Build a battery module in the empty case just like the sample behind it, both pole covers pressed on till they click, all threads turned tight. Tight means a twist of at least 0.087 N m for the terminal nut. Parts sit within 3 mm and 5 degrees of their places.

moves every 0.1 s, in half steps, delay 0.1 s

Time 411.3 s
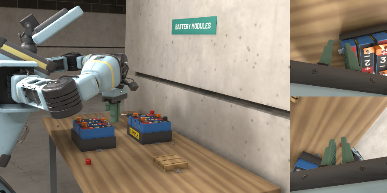C510 R474580547500600500462500407013e442546479 L456594659500600500499500400023e400538713

L500500624500468500500
L500500624502468501500
L501500622502468501500
L503502623500468500500e461500530
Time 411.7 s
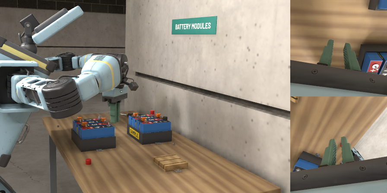C510 R474580547500600500462500407013e442546479 L455594686500600500524500403023e388539725

L503508623500468500500e464500525
L502530625500468500500
L503556623500468500500
L501574618500468500500
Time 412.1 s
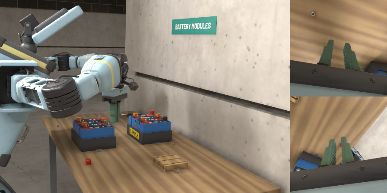C510 R474579547500600500462501407013e442546479 L455597714500600499547500412023e380541731

L503574603501472498500
L501558575503480499500
L501536545502488501500
L502518520
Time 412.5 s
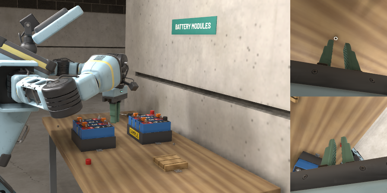C510 R474580547500600500462500407013e442546479 L455612736500600500564500423023e378548732

hold
L500500500501500498500
hold
hold
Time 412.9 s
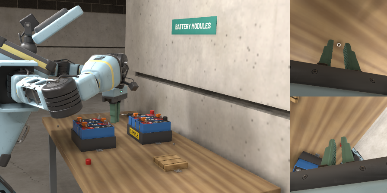C510 R474580547500600500462500407013e442546479 L455614739500600500565500424023e378550732

L499500495500512500500
L494506487500528500500
L488524481500546500500
L486540477500556500500
